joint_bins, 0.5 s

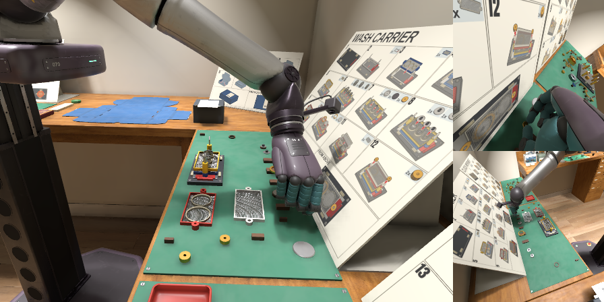R joints 23 86 46 52 80 -63 -74, 732 -137 908, 1 0 -100, 40 -91 0, 0, tips 17 36 106, 19 55 108, 6 44 68, -10 41 61, -21 40 55. Torso joints 856. Base. Camera 690 -547 1186, -21 89 -39, 97 24 3

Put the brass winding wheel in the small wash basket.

170 87 127 226 84 190 101 1 128 128 128 128 128 128 128 128 128 128 128 128 128 128 128 127 128 128 128
